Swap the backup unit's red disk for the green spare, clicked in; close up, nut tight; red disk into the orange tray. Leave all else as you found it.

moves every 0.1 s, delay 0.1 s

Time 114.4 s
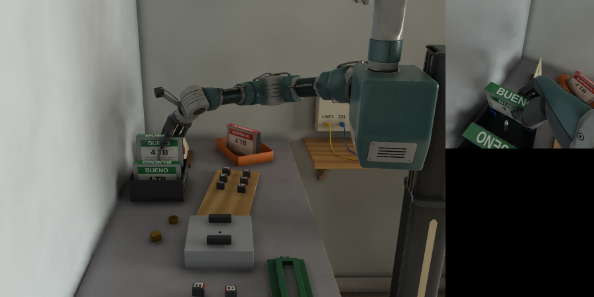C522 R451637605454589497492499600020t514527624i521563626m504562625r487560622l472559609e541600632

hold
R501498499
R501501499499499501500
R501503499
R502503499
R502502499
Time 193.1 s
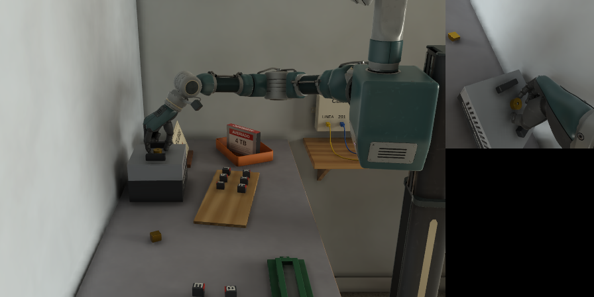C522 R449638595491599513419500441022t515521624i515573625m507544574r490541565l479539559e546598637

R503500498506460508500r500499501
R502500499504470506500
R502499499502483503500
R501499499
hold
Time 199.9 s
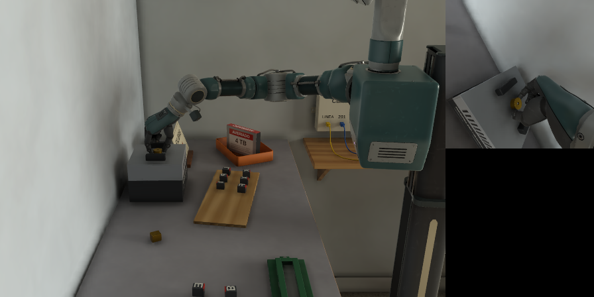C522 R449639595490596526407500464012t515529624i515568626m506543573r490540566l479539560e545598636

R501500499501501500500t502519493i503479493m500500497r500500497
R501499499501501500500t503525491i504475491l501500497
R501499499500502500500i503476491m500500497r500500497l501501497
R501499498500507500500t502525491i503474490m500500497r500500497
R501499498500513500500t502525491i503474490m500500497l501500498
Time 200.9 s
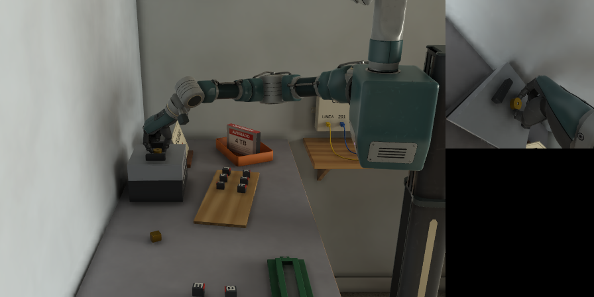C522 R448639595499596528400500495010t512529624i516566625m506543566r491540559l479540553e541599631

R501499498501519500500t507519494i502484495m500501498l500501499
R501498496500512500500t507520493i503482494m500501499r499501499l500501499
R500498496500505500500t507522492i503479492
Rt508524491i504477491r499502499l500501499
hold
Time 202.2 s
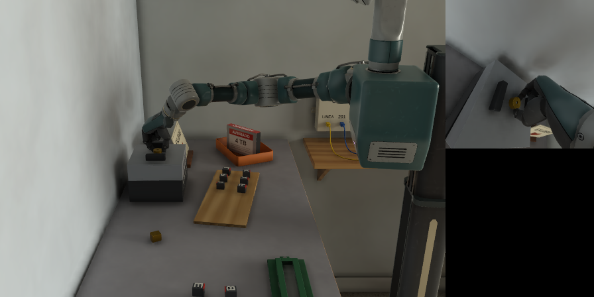C522 R449639596506596528402500521008t512531623i515564625m506545563r490543556l478542551e536600626

R501488495t501499500i501501500
R502477496500500500500t502499500i501501500
R505466497t501496500i500502500m500500501
R510462498t502488500i500511500m500499505r500499502l500499501
R519462497t502483500i499517500m500498507r500498506l501498505
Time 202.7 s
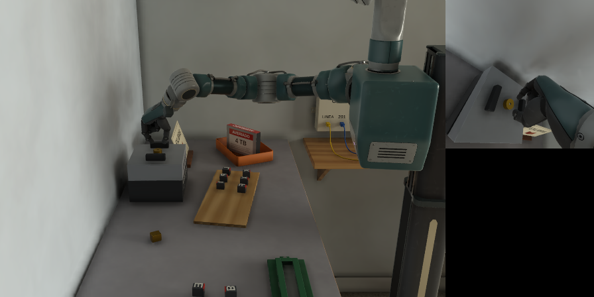C522 R449629594506596528402500521014t513527624i516568625m506545563r490543556l478542551e535597626

R527464495t502485500i499515500m500499507r500498505l500498504
R534467493i499508500m500500506r500497505l501498506e509486513
R537471493m500501504r500498503
R535475493r500499503l501500504
R530479494l500500502
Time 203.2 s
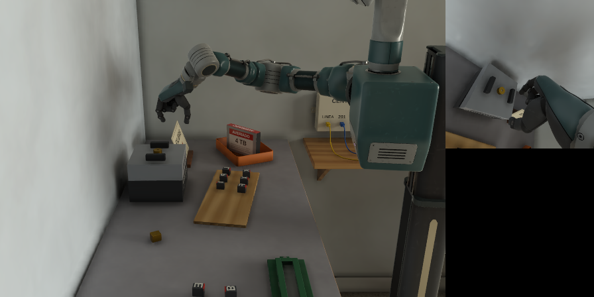C522 R465612592506596528402500521039t515510624i515584625m506543573r490539563l479539558e539590632

R523485495m500500501r500500502
R516489496r500501501
R509494497r500501501
Rr500501501
hold
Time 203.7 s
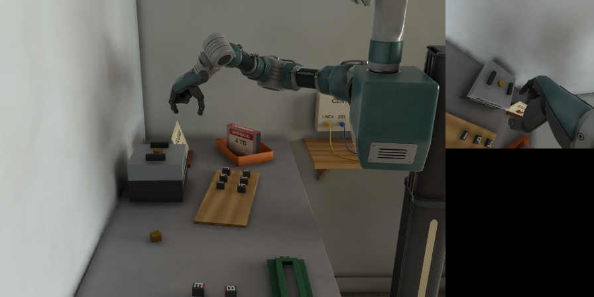C522 R473606591506596528402500521039t515510624i515584625m506544574r490540565l478539559e541588634

hold
hold
hold
hold
hold
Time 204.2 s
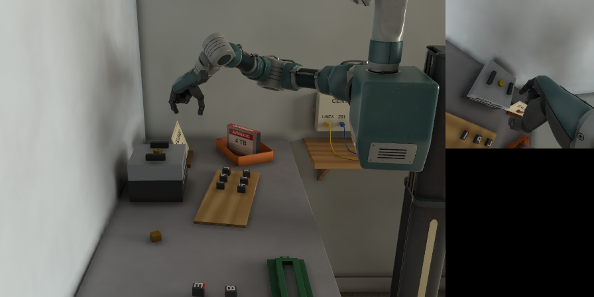C522 R473606591506596528402500521039t515510624i515584625m506544574r490540566l478539559e541588634

hold
hold
hold
hold
hold
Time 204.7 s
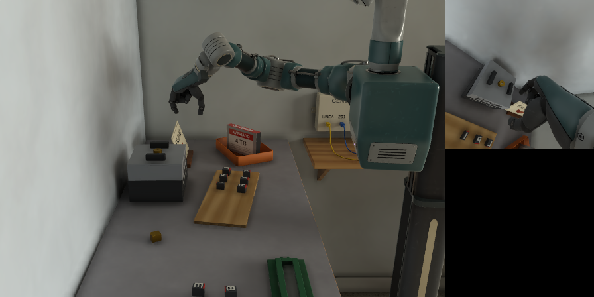C522 R473606591506596528402500521039t515510624i515584625m506544574r490540566l478539559e541588634

done
